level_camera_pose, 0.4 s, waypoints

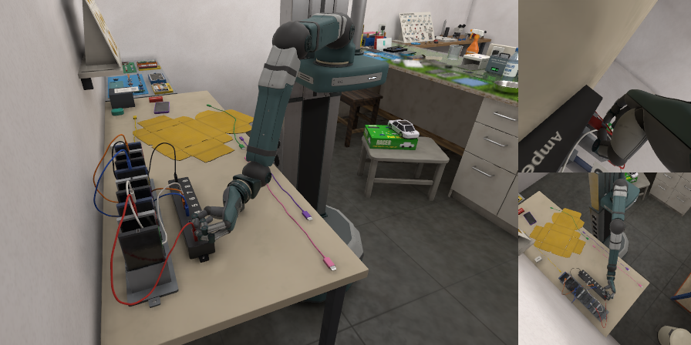R -154 486 557, -92 11 -37, 37 0 -93, 5, tips 17 33 106, 18 62 107, 6 43 72. Base. Camera 556, 0 51 86, 100 0 0
R461621389408511463537500407005t500500500i500500500m500500500 B500500500

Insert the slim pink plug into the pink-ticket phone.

R462622390408511463537500407007t501499500i500501501m500500502
